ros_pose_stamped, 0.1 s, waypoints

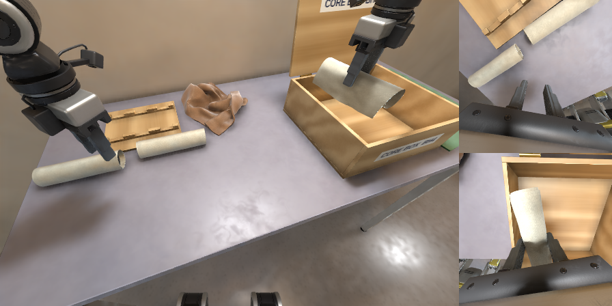R 545 -299 180, 0 0 -100, 54 -84 0, 43. L 361 245 132, 0 0 -100, -45 -89 0, 33. Base. Head 0 49. Camera 119 0 398, 66 0 -75, 0 -100 0
right_pose: {position: {x: 0.5448, y: -0.2985, z: 0.1805}, orientation: {x: 0.959, y: 0.283, z: 0.000, w: 0.001}}
right_gripper: {position: 0.0434}
left_pose: {position: {x: 0.3610, y: 0.2450, z: 0.1319}, orientation: {x: -0.973, y: 0.231, z: 0.001, w: 0.000}}
left_gripper: {position: 0.0333}
base: {forward: 0.0000, left: 0.0000, turn_left: 0.000}
head: {pan: -0.002, tilt: 0.850}

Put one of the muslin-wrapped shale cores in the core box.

right_pose: {position: {x: 0.5535, y: -0.3317, z: 0.1711}, orientation: {x: 0.975, y: 0.222, z: 0.000, w: 0.000}}
right_gripper: {position: 0.0350}
left_pose: {position: {x: 0.3607, y: 0.2452, z: 0.1323}, orientation: {x: -0.973, y: 0.231, z: 0.001, w: 0.000}}
head: {pan: -0.007, tilt: 0.849}
